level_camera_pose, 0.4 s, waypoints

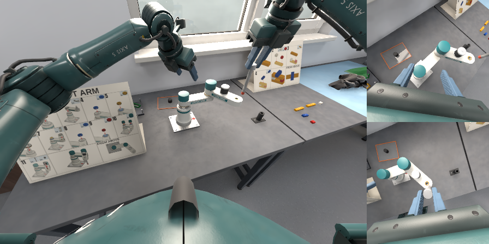R 232 165 436, -4 96 26, 98 -2 20, 23. L 14 219 476, 35 82 45, 79 0 -61, 67. Base. Head 0 45. Camera 498, 0 71 71, 100 0 0
R558541359496596526598498520023 L503555369535582545579500439067 B500500500 E500500

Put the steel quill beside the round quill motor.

R556545358495596526597499523013
